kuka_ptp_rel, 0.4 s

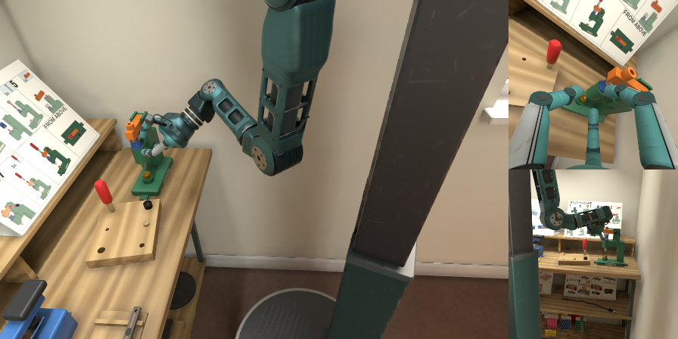R joints 32 3 99 61 -95 26, 520 -66 1023, 83 15 -53, 26 -95 14, 40, tips 0 -28 153, 24 14 152, -24 14 153. Torso joints 841. Base. Camera -69 479 1543, 33 -69 -65, -91 -41 -4

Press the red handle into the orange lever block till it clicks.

PTP_REL {A1 -11.65, A2 1.03, A3 2.05, A4 -0.79, A5 11.74, A6 35.76}
